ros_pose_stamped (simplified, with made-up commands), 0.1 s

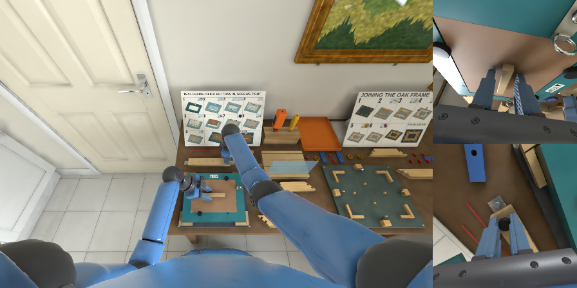R 589 -59 25, 0 1 -100, -94 34 0, 19. L 398 37 44, 0 -55 -83, 100 0 0, 31. Base. Head 0 55. Camera 99 0 858, 58 0 -82, 0 -100 0
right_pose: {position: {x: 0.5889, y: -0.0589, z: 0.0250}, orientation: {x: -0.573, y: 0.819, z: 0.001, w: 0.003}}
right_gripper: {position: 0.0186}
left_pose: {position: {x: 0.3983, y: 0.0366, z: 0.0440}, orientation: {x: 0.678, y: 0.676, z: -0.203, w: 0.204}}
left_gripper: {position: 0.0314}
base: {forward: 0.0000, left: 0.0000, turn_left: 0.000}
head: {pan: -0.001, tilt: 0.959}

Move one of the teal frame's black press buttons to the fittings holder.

right_pose: {position: {x: 0.5871, y: -0.0604, z: 0.0207}, orientation: {x: -0.573, y: 0.820, z: 0.001, w: 0.000}}
right_gripper: {position: 0.0004}
left_pose: {position: {x: 0.3983, y: 0.0374, z: 0.0370}, orientation: {x: 0.678, y: 0.678, z: -0.201, w: 0.200}}
head: {pan: -0.004, tilt: 0.960}
